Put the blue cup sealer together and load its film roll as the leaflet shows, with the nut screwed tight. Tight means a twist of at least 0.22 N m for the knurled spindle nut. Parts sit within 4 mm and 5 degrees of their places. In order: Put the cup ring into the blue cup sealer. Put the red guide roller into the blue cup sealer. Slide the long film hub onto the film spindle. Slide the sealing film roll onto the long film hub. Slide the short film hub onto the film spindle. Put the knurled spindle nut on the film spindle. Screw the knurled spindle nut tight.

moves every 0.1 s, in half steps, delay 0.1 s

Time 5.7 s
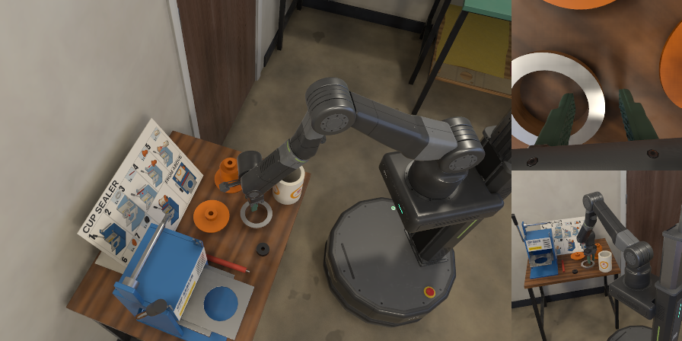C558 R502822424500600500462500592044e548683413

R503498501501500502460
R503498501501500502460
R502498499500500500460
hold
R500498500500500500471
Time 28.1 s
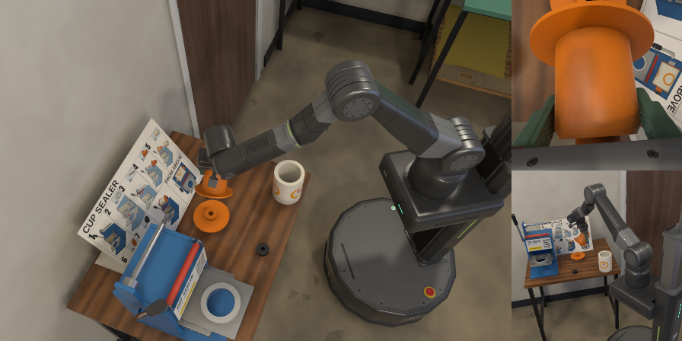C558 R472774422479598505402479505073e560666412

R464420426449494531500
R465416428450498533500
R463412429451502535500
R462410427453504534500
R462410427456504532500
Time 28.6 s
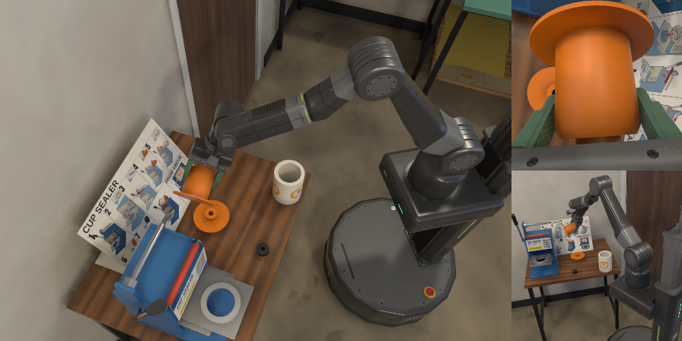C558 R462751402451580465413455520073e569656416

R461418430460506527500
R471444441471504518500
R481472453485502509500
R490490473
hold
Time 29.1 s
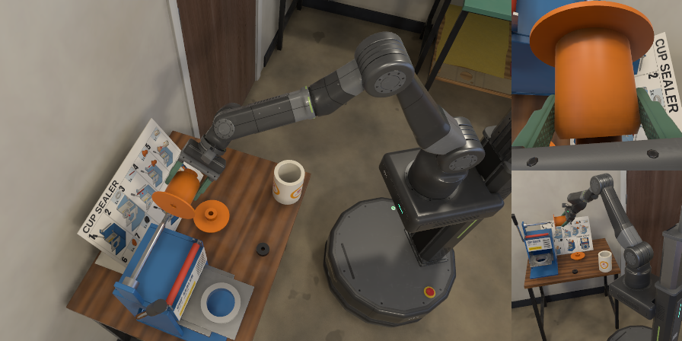C558 R456742390442567454419450531073e571654414

hold
hold
R496498486
R492498472
R491500466
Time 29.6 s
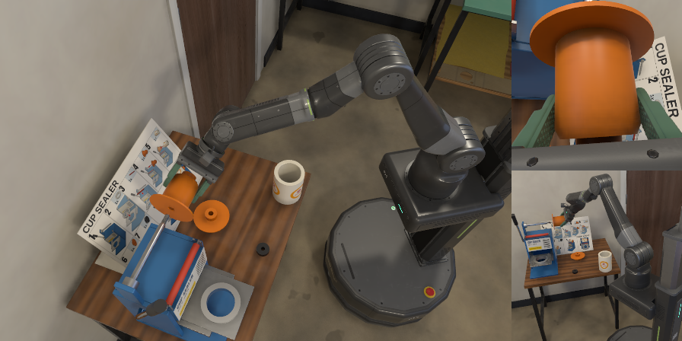C558 R454742386442567454419450531073e570655413

R488498465
R485496457
R483496449
R479496435
R475498429
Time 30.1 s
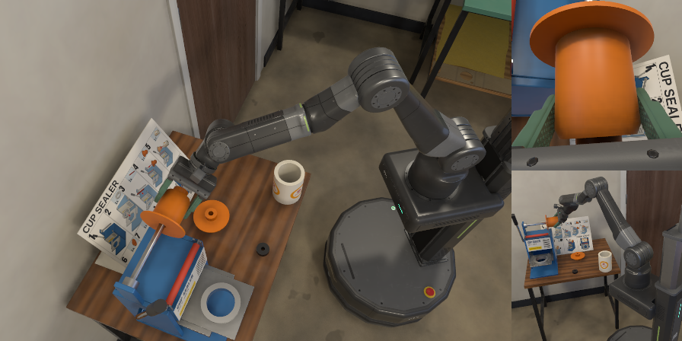C558 R449742372442567454419450531073e567659406

R473498422
R473498422
R474496424
R476496426
R479498435
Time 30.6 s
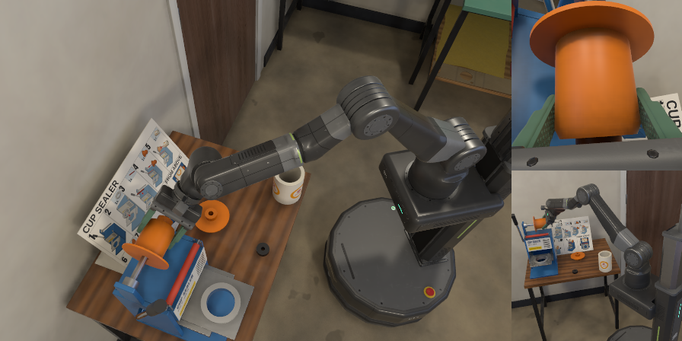C558 R441742352442567454419450531073e562668395

R484498447
R488496461
R492496472
R499498487
hold
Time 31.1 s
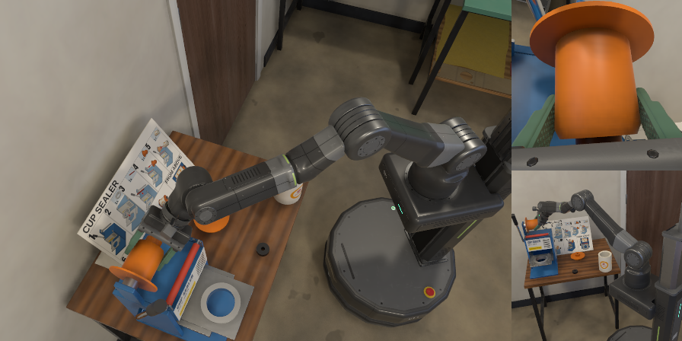C558 R438742344442566454419450531073e560674389

hold
R502498499500500500523
hold
hold
hold
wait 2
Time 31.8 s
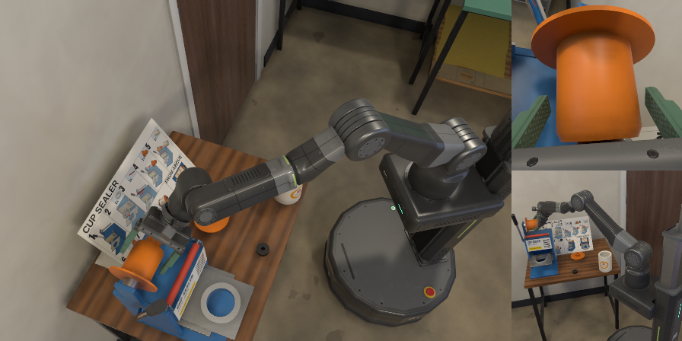C558 R438742343442567453419450531096e559674389

hold
hold
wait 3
R504498502
R502498503
hold
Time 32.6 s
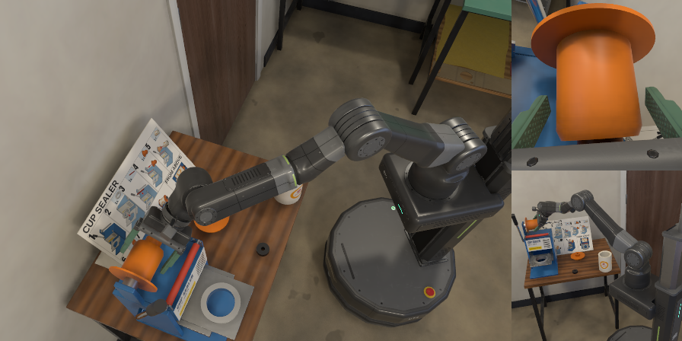C558 R438742343442566454419450531096e559674389

hold
hold
R521476515
R540456531
R551442541
R551446541
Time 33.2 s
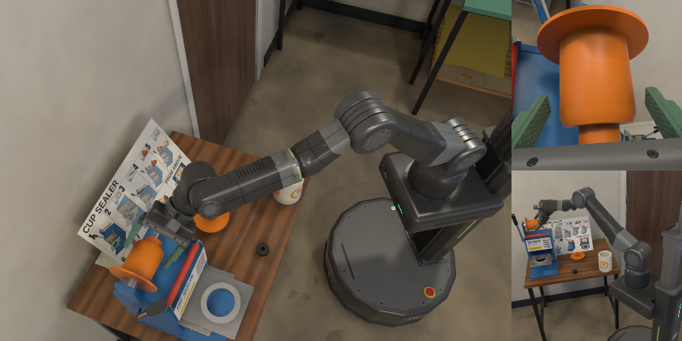C558 R443736348441566454419450531096e566664393

R551458541502500496500
R553478545506502491514
R565508556512504481500
R580532568520506471500
R585552577523510465500
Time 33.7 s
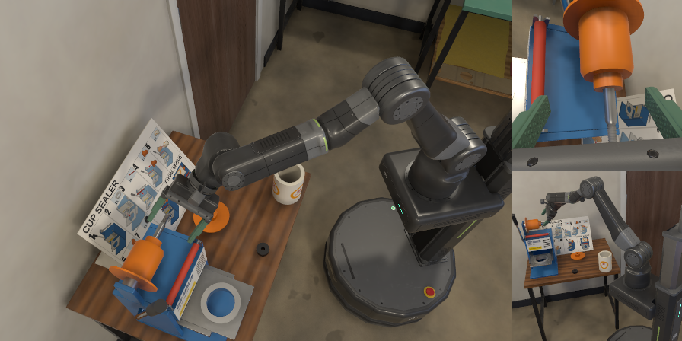C558 R461732363449577461414458529110e577652399

R587562580525512461500
R586568583528514462500
R588570582530514461500
R588570582530516461500
R586568583532518461500
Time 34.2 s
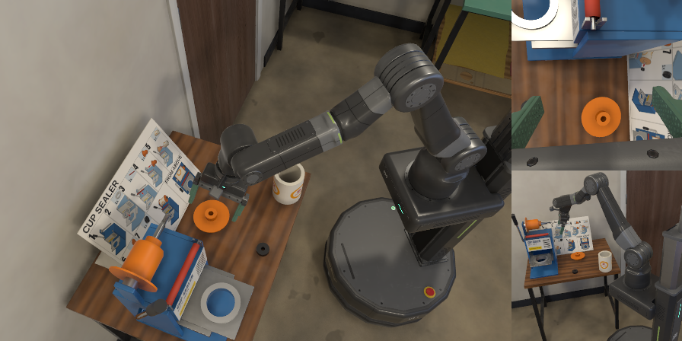C558 R482749383474596485407480532110e579650402

R586568583534520463500
R586566583535520465500
R587564585536522466500
R587562585538522467500
R586560586539520469500
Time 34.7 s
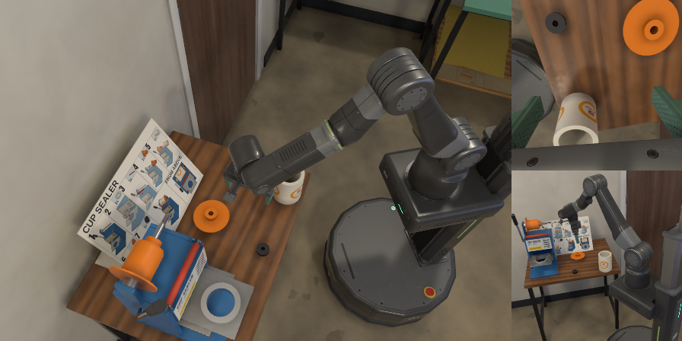C558 R506767406507598518412498547110e574654401

R585560584539520471500
R580560580536518475500
R573556573531514478500
R552548555520508487500
R533538534509504495500
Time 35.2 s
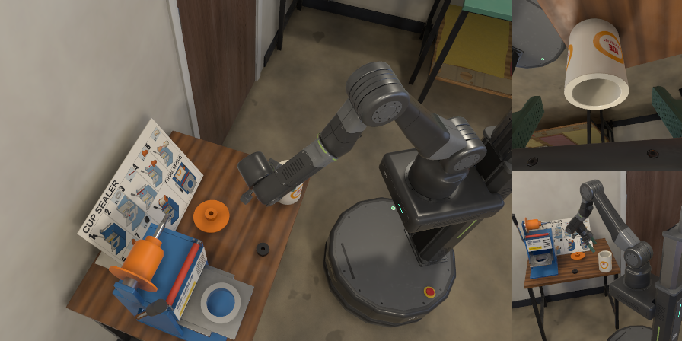C558 R527784428534583544420500560110e564663401

R517522516503502498500
hold
hold
hold
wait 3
R502500499
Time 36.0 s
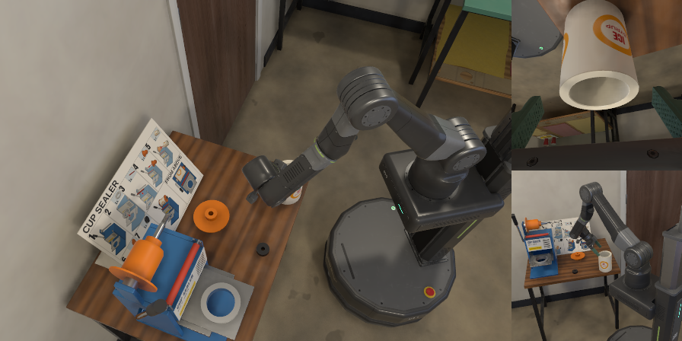C558 R529787430535582545421500561110e563665402

hold
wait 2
R507518512
R514536522
R520544528
R521542527
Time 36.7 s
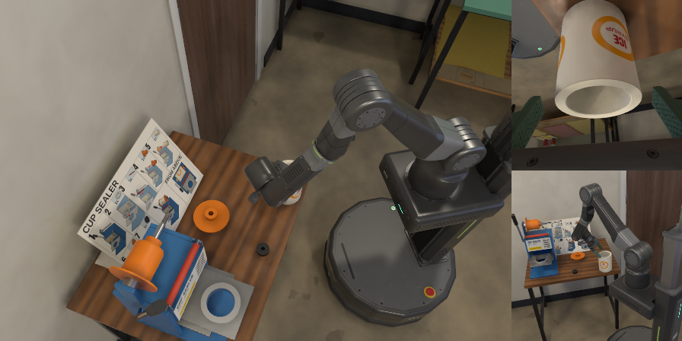C558 R531793434535582545421500561110e560668403

R520538521
R516532518
R512526516
R513522513
R509512506
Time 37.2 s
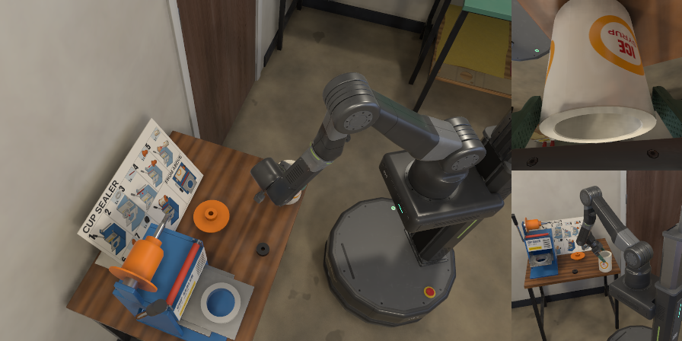C558 R535802439535582545421500561110e556673405

hold
hold
R500498500500500500460
R501500502500500500460
R503500501500500500460
R502498499500500500460
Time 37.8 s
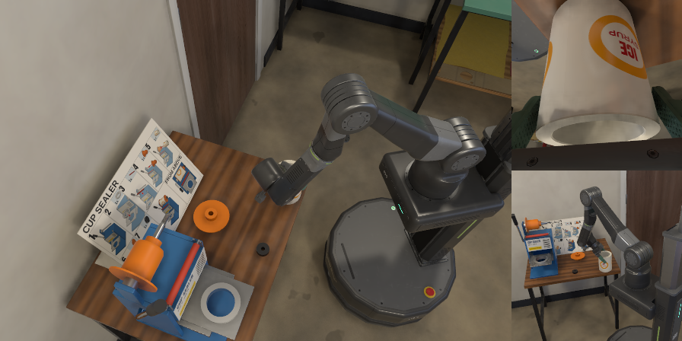C558 R535803439535582545421500561100e556673405

R502498499500500500490
R502498499500500500490
R503498501500500500490
hold
hold
R500498500
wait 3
R503466501
R500436500498498501500
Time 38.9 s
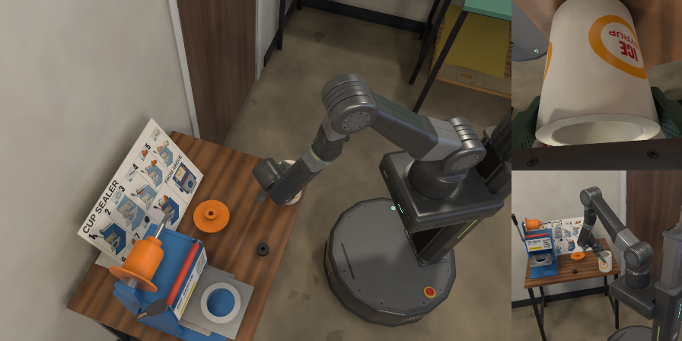C558 R535798439535582545421500561100e557671406

R489428493490500504500
R472436482481500507500
R446442470465498512500
R427444458452496518500
R415446454448494523500
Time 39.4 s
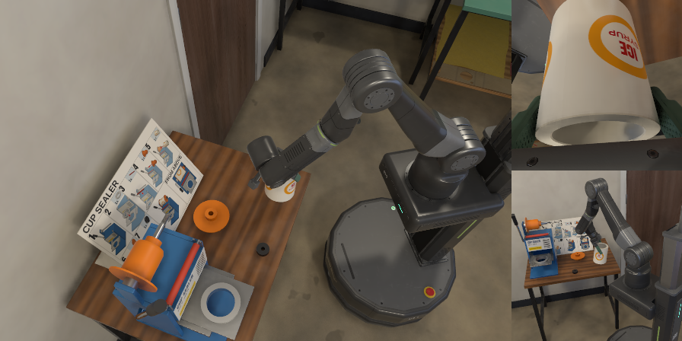C558 R522782431525595519419510558100e567658411

R411446454447492525500
R409444455448488530500
R410442457450486533500
R408438458451486535500
R407436459453488538500
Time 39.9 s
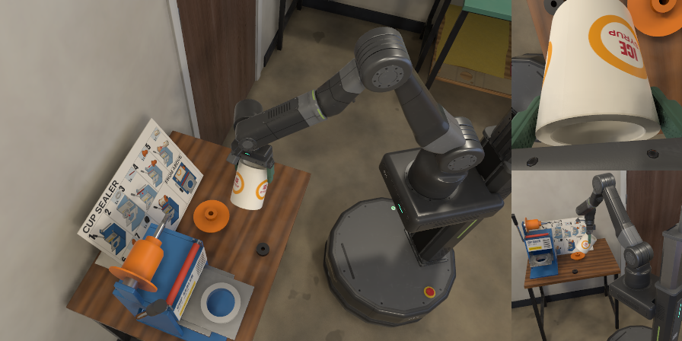C558 R497767419497596473410509542100e571654420

R408434461455488542500
R409430462458488542500
R409428462459490544500
R409426462460492546500
R412428460462494545500
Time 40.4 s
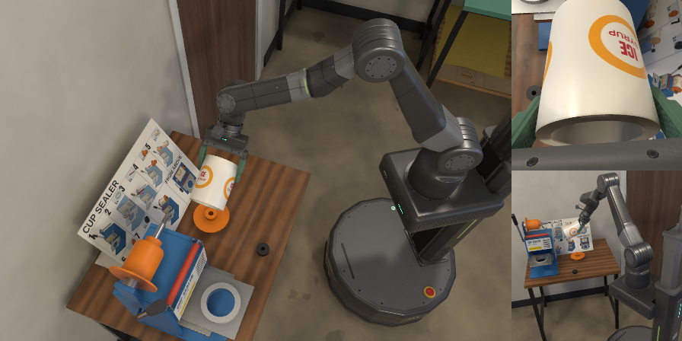C558 R472749408467572439407486533100e569655427

R420434458467496542500
R441454457477498528500
R464474461488500515500
R486490473
hold
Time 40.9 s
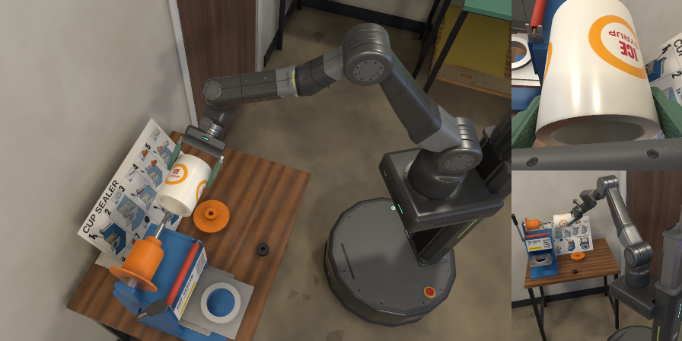C558 R460741399457556429410474535100e566659427

hold
hold
R490498473498498501500
R480498444
R474498424498500501500
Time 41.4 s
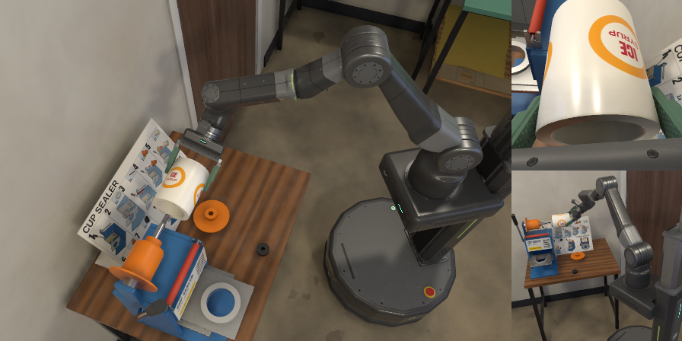C558 R458741393458556429409475534100e564661425

R473496422
R476496426
R478496434
R482496448
R488494461
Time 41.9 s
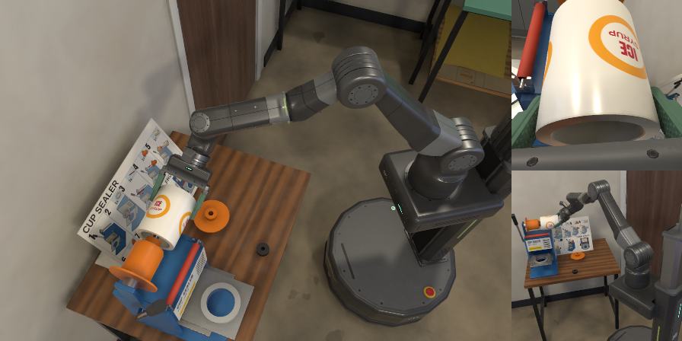C558 R450741374457556429410474534100e560665415

R490496469
R490494464
R485496453
R480496444
R482498443
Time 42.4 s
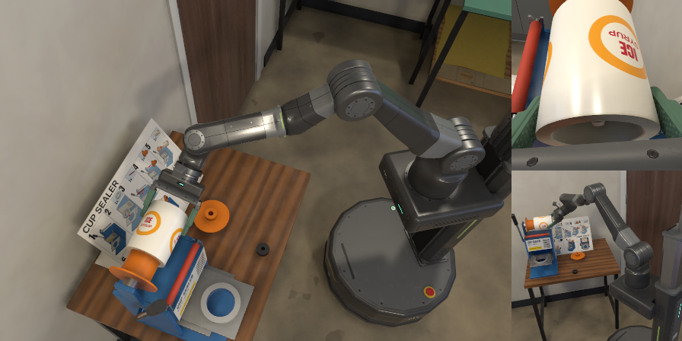C558 R446741363457556429410474534100e558669409

R484494451
R489494462
R492496472
R496496486
R501496497
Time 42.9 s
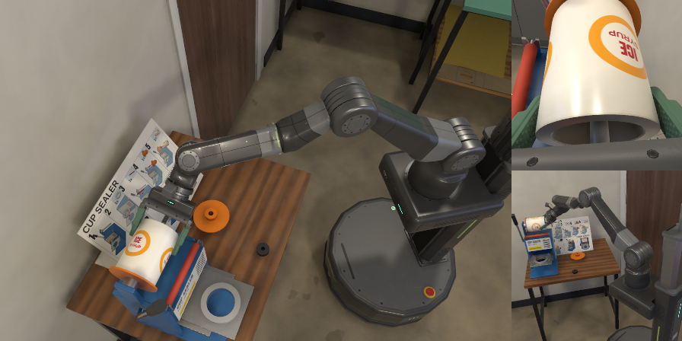C558 R443741353457555429410474534100e556673404

hold
hold
R503498501500500500510
R503498501500500500509
hold
hold
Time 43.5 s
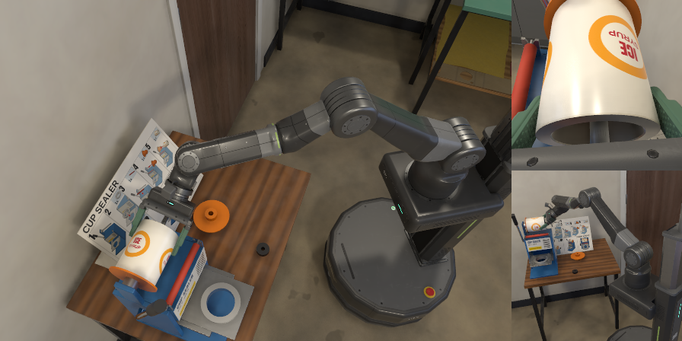C558 R443741353457556429410474534110e556673403

hold
hold
hold
hold
R513498532
R524498563
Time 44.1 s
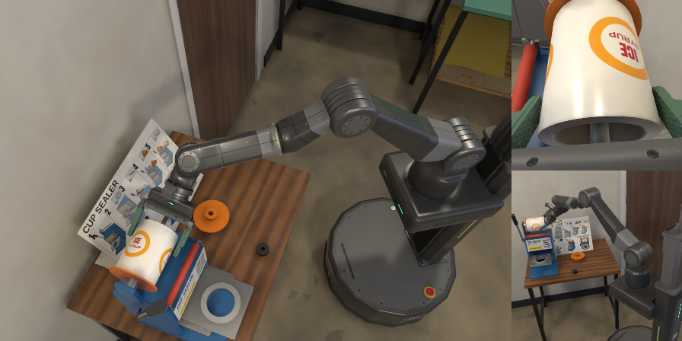C558 R443741354457556429410474534109e556672405

R533496581
R534498582
R534502578
R531510570504498500460
R529538562518494496460
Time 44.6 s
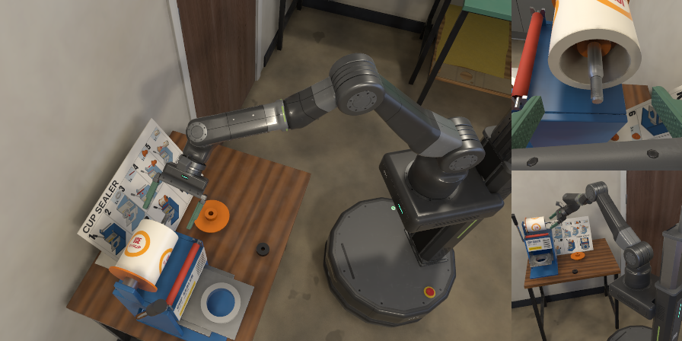C558 R451742375457556429410474534109e561665416

R530570557531488490460
R534598555541484487500
R536616558551482483474
R537622560554482481500
R538622559554482481500
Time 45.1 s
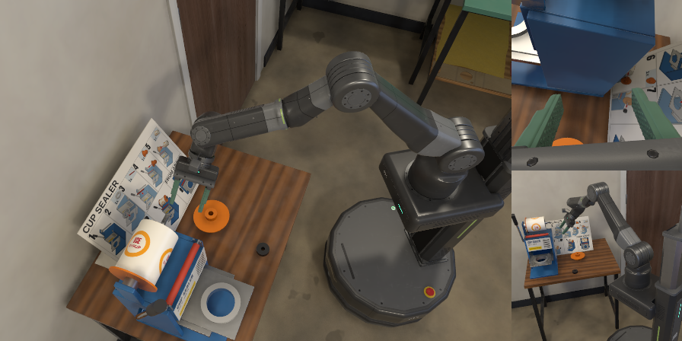C558 R459765391473581448404476513069e555671415

R538622561555482478500
R536620562555484478500
R534614559551486480500
R530604552543488483500
R519584535529492489500
